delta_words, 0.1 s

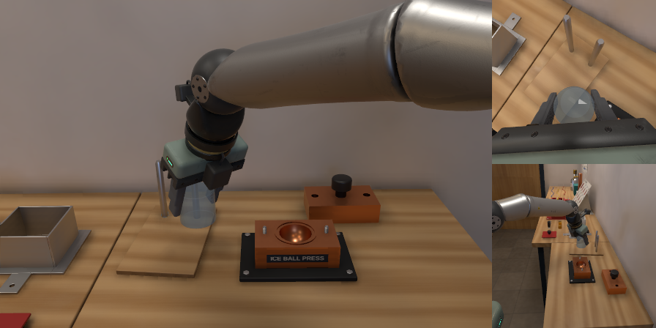R -88 318 584, -26 90 34, 80 0 60, 55. Base. Camera 409, -1 40 91, 100 2 0

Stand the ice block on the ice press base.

R right 46 up 16 away 2 cw 3 close 10 B500500500
